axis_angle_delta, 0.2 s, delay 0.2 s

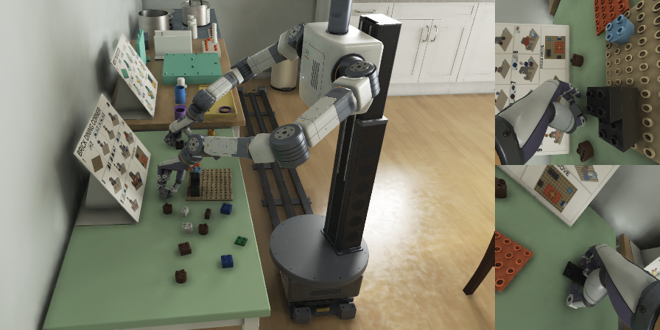R 575 -237 -4, 0 0 -100, 98 -18 0, 27, tips 16 18 106, 16 76 108, 6 44 74, -10 41 66, -21 39 59. L 674 98 23, 39 29 -87, -46 88 8, 33, tips 16 -29 124, 25 -86 127, 5 -68 125, -10 -43 56, -22 -42 51. Base. Camera 808 1355 918, -27 -80 -53, -95 30 3

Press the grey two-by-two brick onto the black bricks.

right position: 0.1 0.0 -0.1; rotation: 0.08 1.00 -0.04 0.2; gripper: 2.8; thumb: 0.0 0.0 0.0; index: -0.1 0.2 0.1; middle: 0.0 0.0 0.0; ring: 0.0 0.0 -0.1; little: 0.0 0.0 0.0
left position: 0.0 -0.2 -0.3; rotation: -0.44 0.90 0.00 9.4; gripper: 1.9; thumb: -0.2 -2.1 -0.7; index: 0.2 -1.0 -0.1; middle: 0.1 2.0 -0.9; ring: 0.0 0.0 0.0; little: 0.1 0.0 0.0
base: 0.0 0.0 0.0
